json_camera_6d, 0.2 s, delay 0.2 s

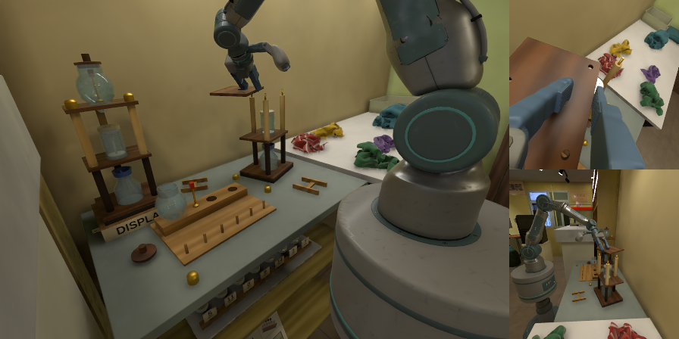R 7 -307 862, 32 32 89, 93 8 -37, 35. Base. Camera 453, -6 -91 -41
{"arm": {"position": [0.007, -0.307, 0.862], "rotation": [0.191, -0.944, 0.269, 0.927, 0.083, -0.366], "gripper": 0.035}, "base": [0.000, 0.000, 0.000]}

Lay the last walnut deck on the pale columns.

{"arm": {"position": [0.083, -0.343, 0.891], "rotation": [0.280, -0.923, 0.265, 0.854, 0.113, -0.508], "gripper": 0.023}, "base": [0.000, 0.000, 0.000]}
